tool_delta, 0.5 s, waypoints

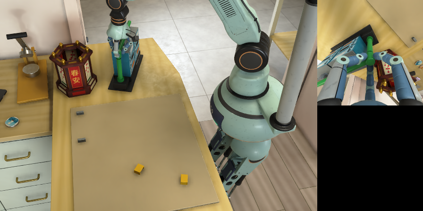R -162 850 1176, -8 100 5, -93 -5 -37, 17, tips 0 -16 145, 15 8 146, -14 8 146. Base. Camera 1046, 0 70 71, 100 -1 0

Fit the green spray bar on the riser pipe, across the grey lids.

R501499509500500500484t500525484i469483476m531482475
